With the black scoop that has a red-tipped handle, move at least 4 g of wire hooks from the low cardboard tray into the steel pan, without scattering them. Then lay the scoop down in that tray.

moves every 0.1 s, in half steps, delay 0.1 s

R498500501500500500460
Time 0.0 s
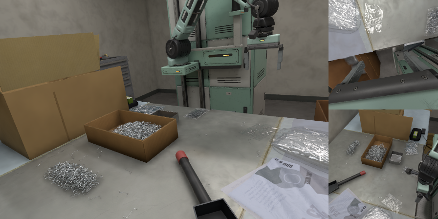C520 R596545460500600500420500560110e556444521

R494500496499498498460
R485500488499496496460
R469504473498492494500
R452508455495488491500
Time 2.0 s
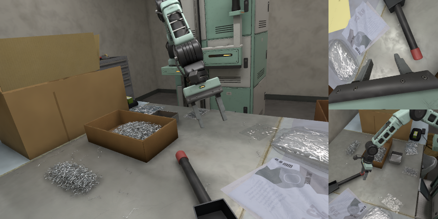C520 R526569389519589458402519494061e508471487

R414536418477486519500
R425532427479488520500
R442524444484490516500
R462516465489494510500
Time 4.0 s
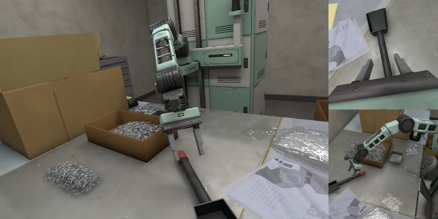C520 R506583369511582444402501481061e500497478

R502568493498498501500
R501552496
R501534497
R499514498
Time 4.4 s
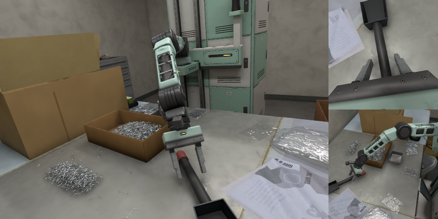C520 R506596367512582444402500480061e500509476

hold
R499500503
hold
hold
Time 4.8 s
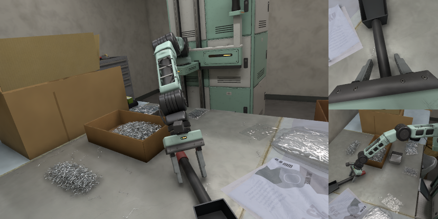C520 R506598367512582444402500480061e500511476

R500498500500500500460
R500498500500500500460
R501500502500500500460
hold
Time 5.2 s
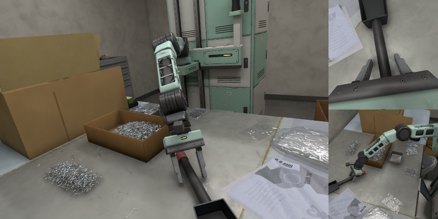C520 R506598367512582444402500480057e501511476

R499498503500500500460
hold
R499492503
R499480503
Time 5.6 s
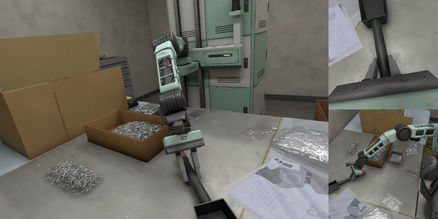C520 R506598367512582444402500480029e500511476

R498458505
R494434508
R491408512
R493390515
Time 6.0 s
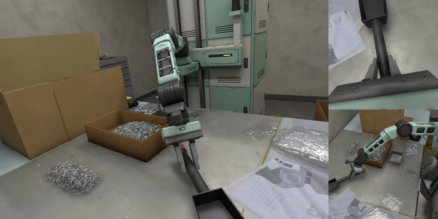C520 R505589368511582444402500480029e500505477

R491380518
R491378518
R490380519500504500500
R490388520501508497500
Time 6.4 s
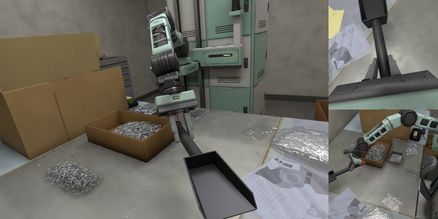C520 R504566371511582444402500480029e498486482

R485408524502516495500
R479432531504528492500
R475456538506540492500
R474476545507552489500
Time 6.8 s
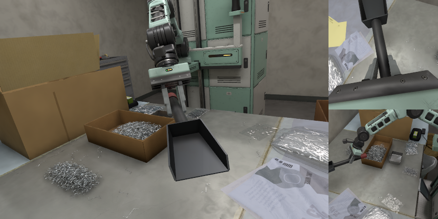C520 R500549376506583445400504495029e500472488

R470488549508558487500
R469492549507562485500
R469492551509562484500
R471494550509562484500
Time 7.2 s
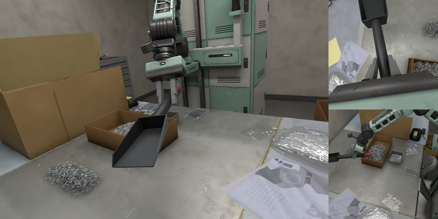C520 R494547386492586450408513536029e509463492

R472494552510562486500
R472494552508560487500
R472492552508560487500
R472494552507562485500
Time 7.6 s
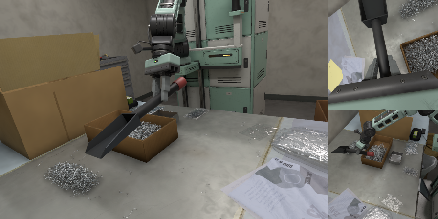C520 R489546396482591461433518572029e517459495

R472496554509562484500
R472494552510562486500
R474492552510560486500
R474492554508560487500
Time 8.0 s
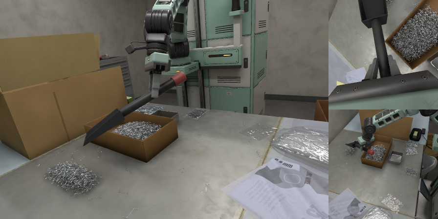C520 R483545407479595477473517595029e521458495

R474494554508560487500
R476494553510562486500
R476494553510562486500
R476492553508562487500
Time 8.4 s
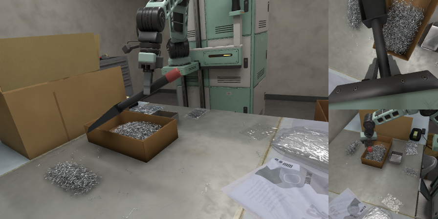C520 R478544417482598492516511598029e521457496

R479494550508558487500
R481494543506550487500
R485494535505540490500
R490494525504526494500
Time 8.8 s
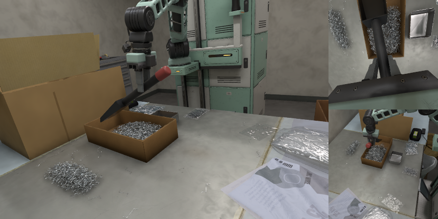C520 R474543426490599502553503585029e519457496

R496496512503514497500
R498498505
hold
hold
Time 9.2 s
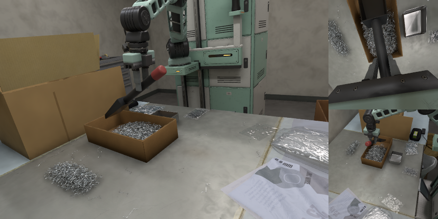C520 R473543429493600505561501579029e517457496

hold
R499500503499500498500
R497504503497500497500
R493512505493500492500
R489518506489500487500
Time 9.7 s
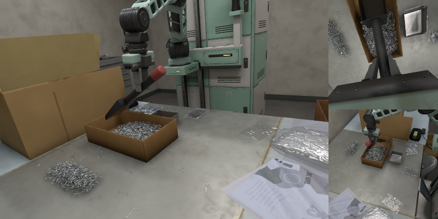C520 R473544429494600503561501579029e517457496

R484524510488500483500
R482528510485500482500
R482528510485500482500
R484524510488500485500
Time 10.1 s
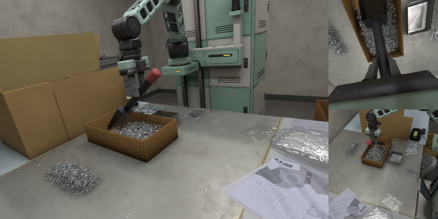C520 R470549430506600494561501579029e510455498

R488518508492500488500
R496514506495500493500
R504514499499500498500
R512520492504500505500
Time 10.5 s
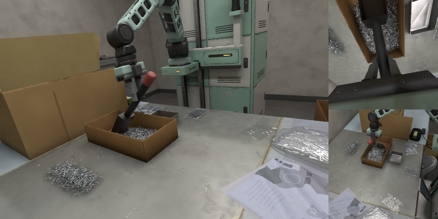C520 R468553431513599489561501579029e504455499

R516536490508500512500
R512550492516500520500
R505564496519500525500
R500570500521500529500
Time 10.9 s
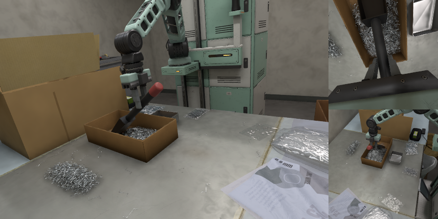C520 R471561429503600498561500579029e509460494

R491566510520500527500
R481560517517500524500
R472550523513500519500
R470540523509500514500
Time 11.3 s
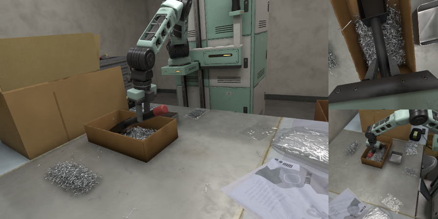C520 R468575431484598511561501579029e518472486

R477524519507500508500
R484512514
R492504507
R497502503
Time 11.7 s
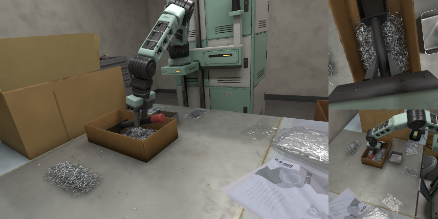C520 R464580434479597516561500579029e519477483

R505508496501500504500
R512512492505500507500
R513508493505500507500
R507498495504500505500
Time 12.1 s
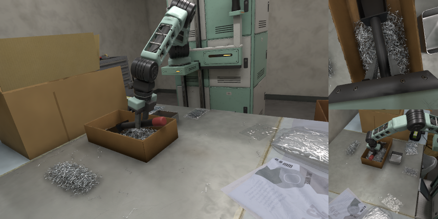C520 R466582433476595518561501579029e521480482

R505486496505500507500
R507482495507500508500
R511478494508500510500
R512474492508500510500
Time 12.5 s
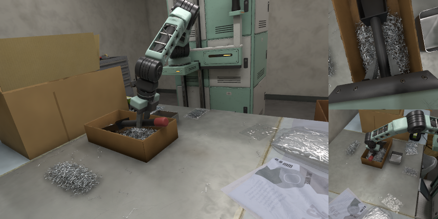C520 R467579432472594521561500579029e524481481

R514472491508500512500
R515470488508498512500
R517470488508498512500
R515470488508500512500
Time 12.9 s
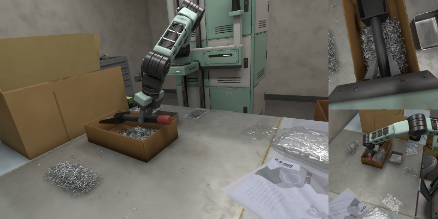C520 R470574430465590526560501580029e528483481

R514474491508500510500
R512476492507500508500
R509484495504500505500
R505490496501500504500
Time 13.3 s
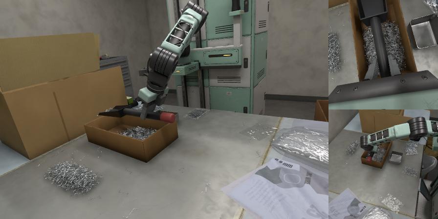C520 R473569428459586531561500579029e532486480

R500494500
hold
hold
hold
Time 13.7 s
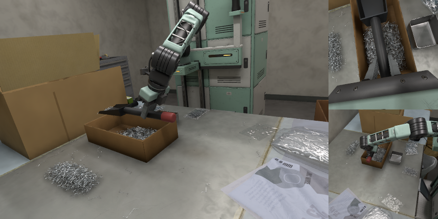C520 R473569428458585531561501580029e532486480

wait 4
R506498500
R515498495
R532498489
R548498481
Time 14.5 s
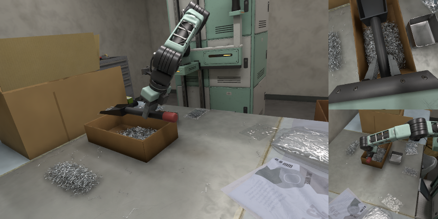C520 R475569427458585531561501580029e533486480

R567496474499500498500
R580496468499500496500
R587496465497500497500
R591498464497500497500
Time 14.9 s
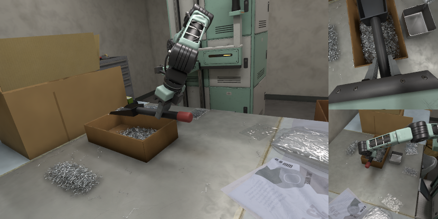C520 R489568421460586531561500579029e537489480

R594496465497500497500
R589496471499500496500
R586494485499500496500
R582494503497500497500
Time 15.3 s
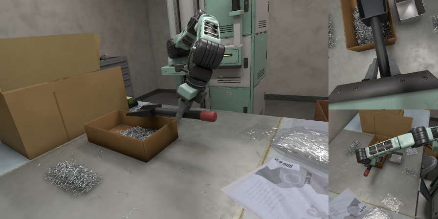C520 R510568414462588529561500579029e542496479

R574492525497500497500
R567488544496500495500e566448538
R560486562e569436550
R558484573496500495500
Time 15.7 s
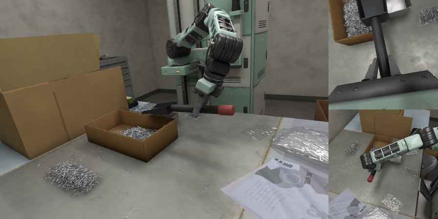C520 R522567420464590527561501579029e550490484

R554484574496500495500
R547480573495500491500
R535474564490500484500
R519468555484500478500
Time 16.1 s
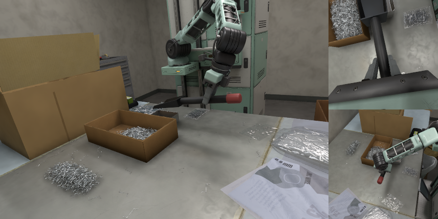C520 R533564434469592523561501579029e561475495

R500462542477500472500
R485456535475500466500
R466446535472500463500
R454436539469500460500
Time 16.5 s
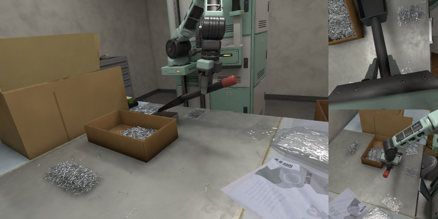C520 R532556442489599507561501580029e556455507

R442424546468500456500
R430416554466500453500
R418416563464500451500
R410422570461500450500
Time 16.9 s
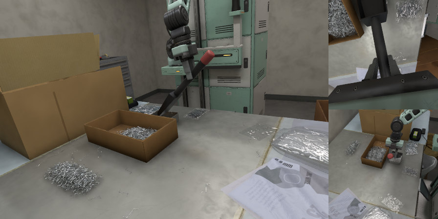C520 R520541452521596483561501579029e532435524

R401436575461500450500
R400450578463500449500e432488537
R404466572465500455500
R416478563470500462500
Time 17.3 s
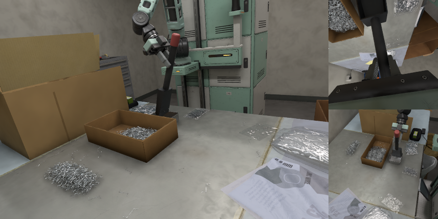C520 R501529467551576459562501579029e513428539

R438490547479498471500
R458496532487498481500
R468500524
R471500521
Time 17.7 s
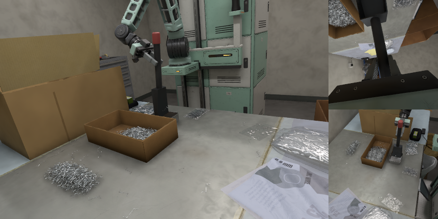C520 R490527476563559450561501579029e503430535

R502500499500500500500
R531500479
R526498482
R500498500
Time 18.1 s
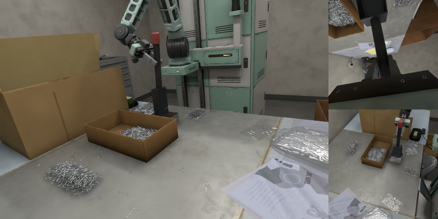C520 R491527474563559450561501579029e503430535

R499492503503500503500
R515486488508500510500
R542476468516500520500
R562468453521500529500
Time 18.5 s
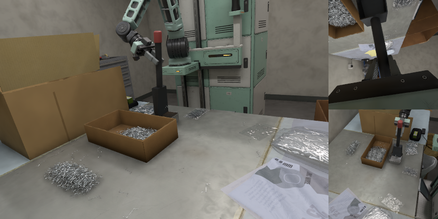C520 R493526473561564453561500579029e505429537

R578466439528500537500
R582470433532500542500
R561486434530500543500
R530504441527498539500
